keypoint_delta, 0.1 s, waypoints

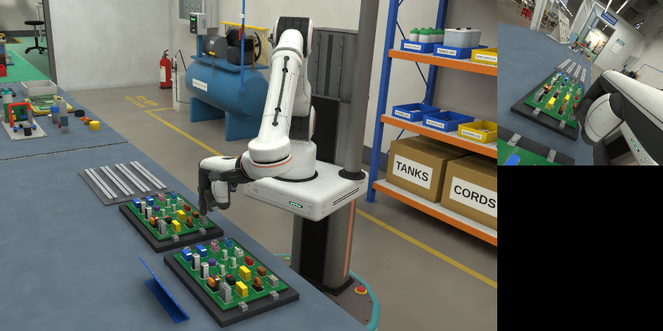R -93 540 1142, -25 94 21, -49 -31 81, 0, tips 30 63 114, 25 68 177, 9 62 105, -14 57 93, -32 55 84. Base. Camera 605, 1 35 94, 100 -3 0

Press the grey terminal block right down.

R500507500499501500499501500t501501500i500500500m500500500r500500501l501500500 B500500500
